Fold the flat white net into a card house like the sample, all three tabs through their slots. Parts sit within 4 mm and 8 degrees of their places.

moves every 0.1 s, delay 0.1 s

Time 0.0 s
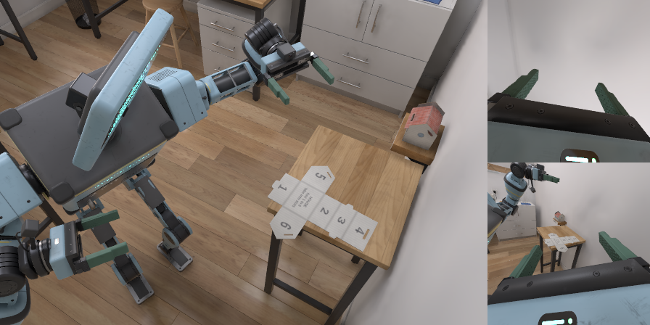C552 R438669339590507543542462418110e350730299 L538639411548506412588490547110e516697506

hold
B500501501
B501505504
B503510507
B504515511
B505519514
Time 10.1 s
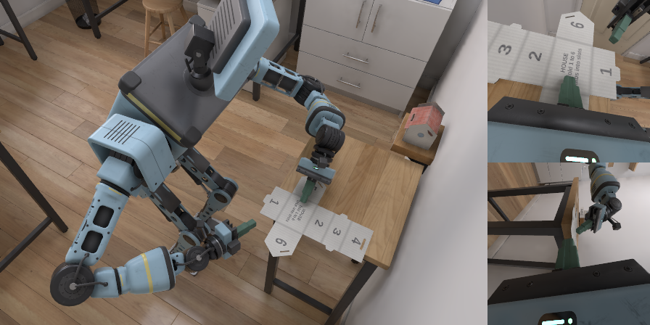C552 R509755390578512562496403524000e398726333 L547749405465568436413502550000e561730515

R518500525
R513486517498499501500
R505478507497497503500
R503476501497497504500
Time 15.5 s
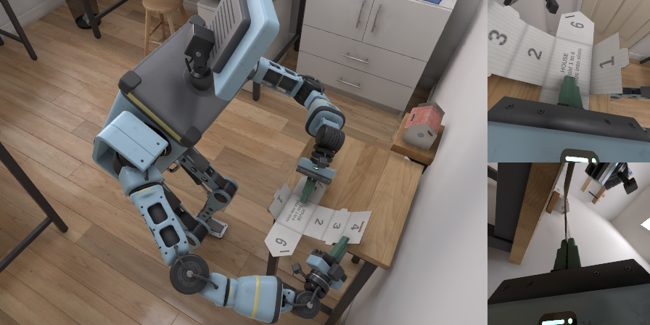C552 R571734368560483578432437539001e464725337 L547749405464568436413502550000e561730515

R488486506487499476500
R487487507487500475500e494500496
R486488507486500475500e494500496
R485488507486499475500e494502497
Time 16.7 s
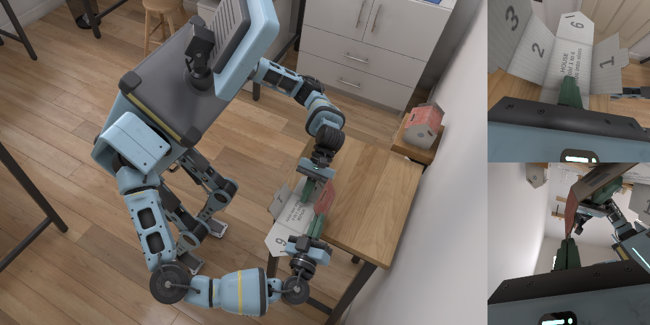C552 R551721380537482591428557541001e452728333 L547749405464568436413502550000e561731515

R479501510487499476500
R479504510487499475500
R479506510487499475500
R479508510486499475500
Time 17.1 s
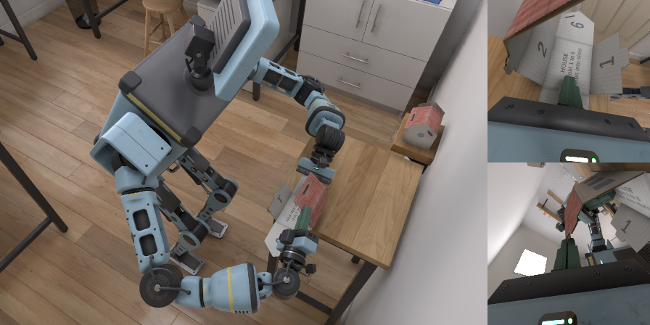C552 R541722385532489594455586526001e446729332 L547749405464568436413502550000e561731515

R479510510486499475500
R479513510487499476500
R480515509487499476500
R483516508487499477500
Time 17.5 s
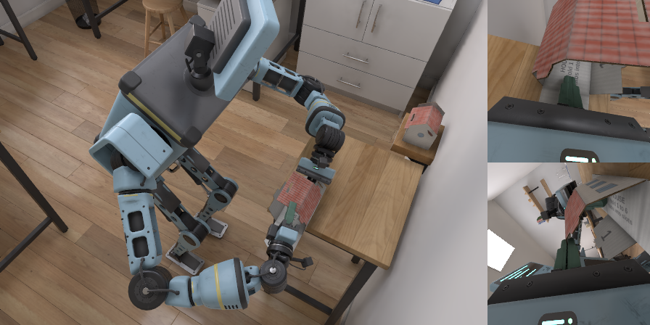C552 R532726390529497596490599506001e438732331 L547749405464568436413502550000e561731515

R486516506488499479500
R490513504492499485500
R494508501495499492500
R498504499498499496500
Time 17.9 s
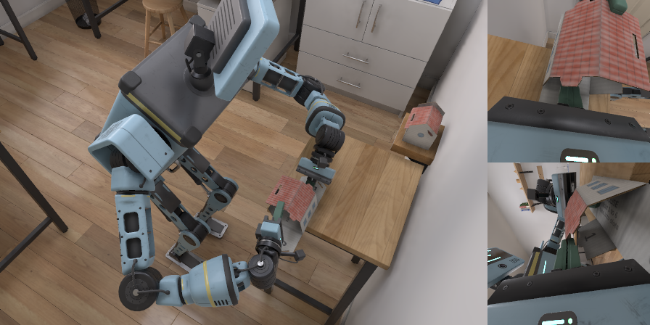C552 R527732394529504596517598491001e434734332 L547749405464568436413502550000e561731515

R500502498499499499500
hold
hold
hold
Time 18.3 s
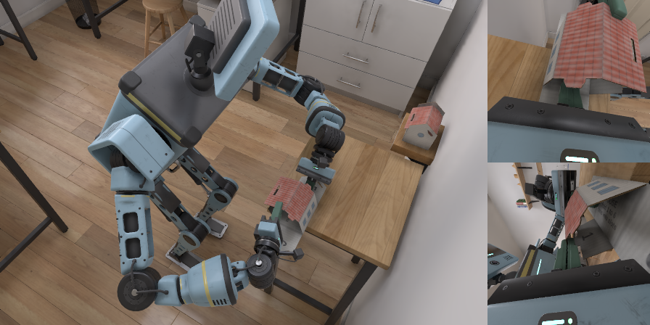C552 R526732394529505596519598489001e434734332 L547749405464568436413502550000e561731515

R499502499500499500500
R498504500500499499500
R497505500499500498500
R498507500498500497500e498497498
R502507498497500496500e501498499
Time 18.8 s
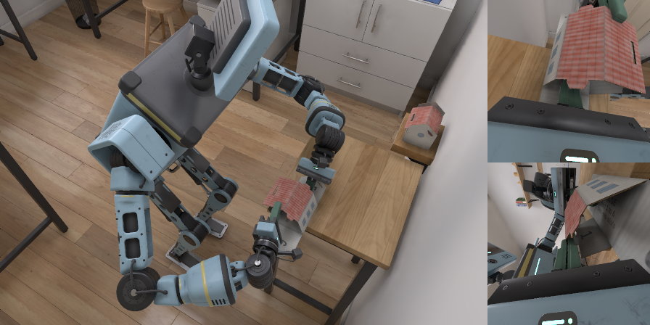C552 R525734394529505596522597488001e432734332 L547749405464568436413502550000e561731515

R504507497497500495500
R504506497497500495500
R503504497497500495500
R503501497497500495500
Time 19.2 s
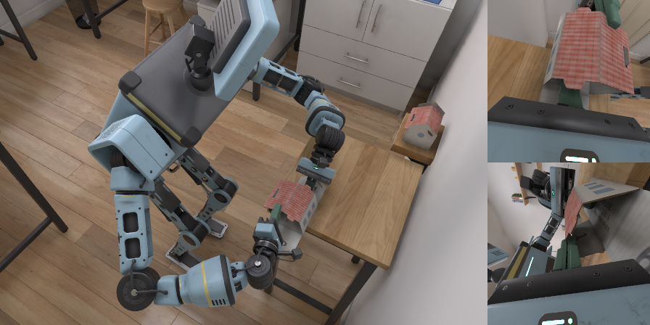C552 R526736394529508595530594483001e433734332 L547749405465568436413502550000e561730515

R505498496497500495500
R508495495496500494500
R509494494495500493500
R510494494495500492500
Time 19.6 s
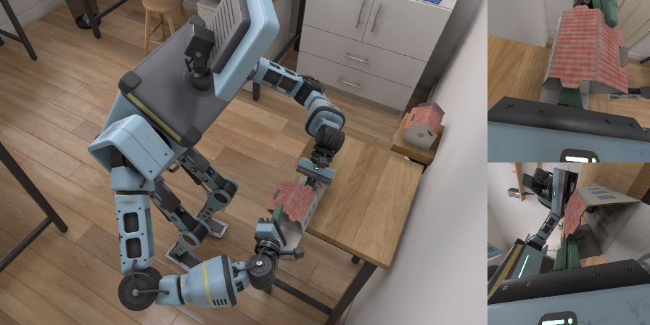C552 R528735393530510595537590479001e435734332 L547749405465568436413502550000e561730515

R510494493495501491500
R509496494496501492500
R509497494496501494500
R507499495497501495500
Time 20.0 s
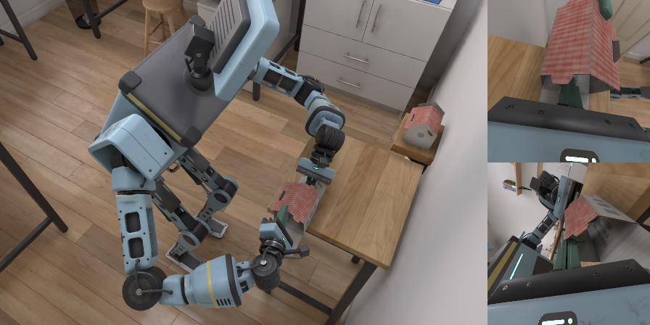C552 R531733391531512594547584474001e438733332 L547749405465568436413502550000e561730515

R505500496
R503501497499501498500
R502501498499501499500
R502501498
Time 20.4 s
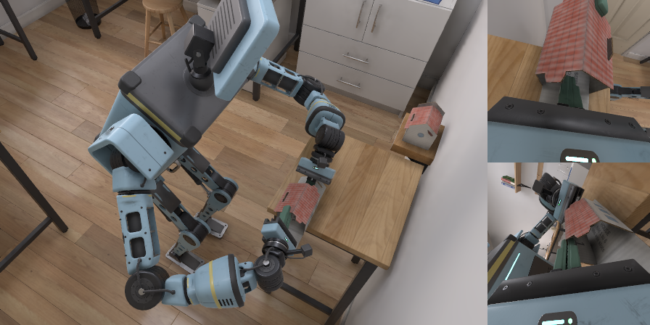C552 R532732390531513594550582472001e439733332 L547749405465568436413502550000e561730515

hold
hold
L500507501503499500500
L501502503
L505495510502499500500
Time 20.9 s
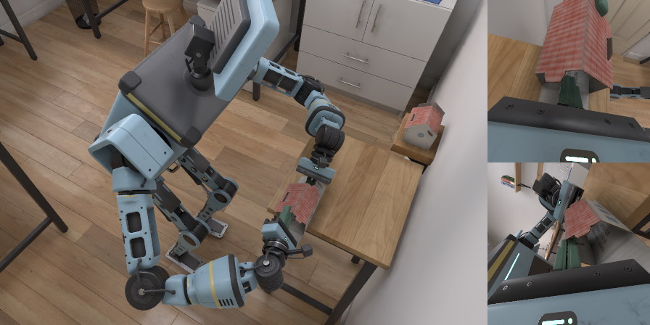C552 R532732390531513594550582472001e439733332 L547749406465569436413501549000e561730515

R501499499 L509489518502499500500
R500494500 L514486527501499500500
R500489500 L518486533e502487531
R500486501 L519487537
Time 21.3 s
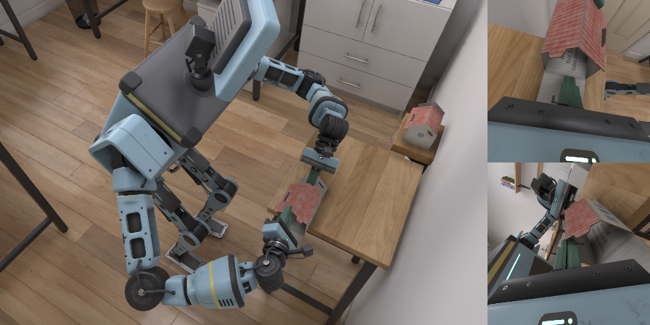C552 R533730389532514594550582471001e439732332 L553744417466569437412500547000e562726525

R500485501 L519485537
R500487500 L518489536
R500490500 L518495534
R500495500 L514507528
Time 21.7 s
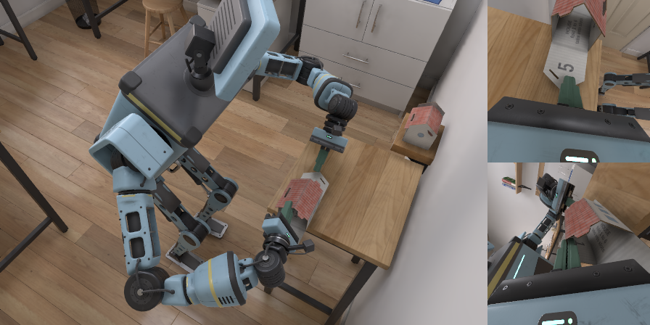C552 R533724390532514594550582471001e439730331 L561739433466570437412500548000e561722539

L510517519
R500500500 L503520507
L498517496
L495510489
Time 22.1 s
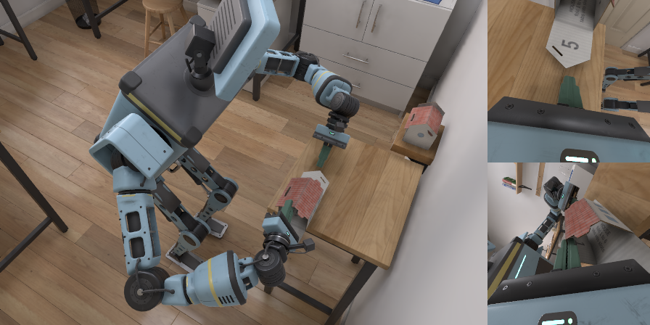C552 R533724390532514594550582471001e440730330 L563747437466569437412500548000e558724543

L494502487
L495492491e505496494
R500501501 L497484496
R502501505 L500478501
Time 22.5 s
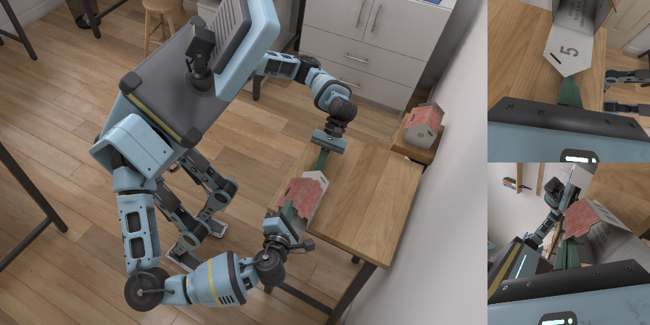C552 R533724390532514594550582471001e440730330 L561744433466570437412500548000e560723540

R505503510 L501476502
R508508516 L502481503
R510513519 L501487502
R510515520 L499493498
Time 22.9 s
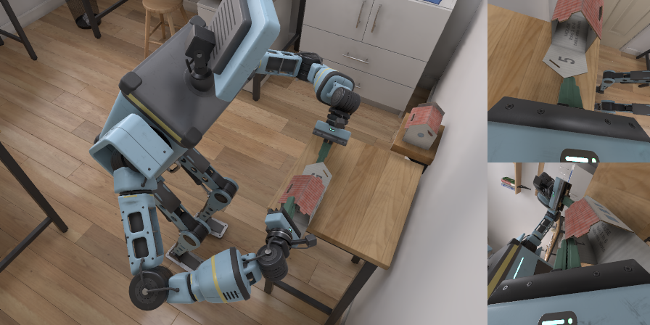C552 R536727396532514594550582471001e443733333 L562736434466570437412500548000e561720540

R509514517 L496497492
R506508511 L492499486
R503504505 L490499482
L491499483
